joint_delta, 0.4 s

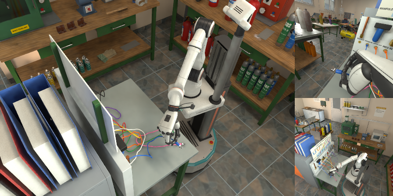R joints -39 -7 140 78 13 -59, 389 382 166, -14 41 -90, 90 43 5, 0, tips 25 59 154, 27 79 156, 9 64 89, -14 61 79, -31 60 72. Torso joints 540. Base. Camera 831 953 1409, -26 -58 -77, -92 39 1

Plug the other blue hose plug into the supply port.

R456499485438406596500t502512493i502488493m500499501r500500500l501500500 B500500500
